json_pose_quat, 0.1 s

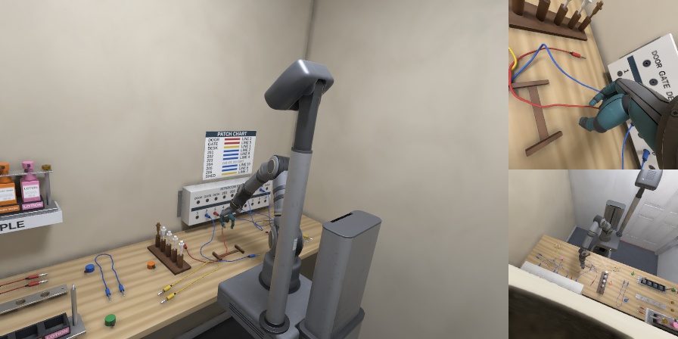R 507 -125 119, -9 -19 -98, 89 42 -16, 16, tips 13 19 104, 13 59 105, 5 37 62. Base. Camera -471 729 777, 68 -69 -26, -68 -72 11
{"arm": {"position": [0.507, -0.125, 0.119], "rotation": [0.010, 0.527, 0.843, -0.103], "gripper": 0.016, "thumb": [0.013, 0.019, 0.104], "index": [0.013, 0.059, 0.105], "middle": [0.005, 0.037, 0.062]}, "base": [0.000, 0.000, 0.000]}

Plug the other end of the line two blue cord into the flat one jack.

{"arm": {"position": [0.489, -0.125, 0.116], "rotation": [0.009, 0.354, 0.921, -0.165], "thumb": [0.013, 0.020, 0.104], "index": [0.012, 0.059, 0.105], "middle": [0.005, 0.037, 0.063]}}
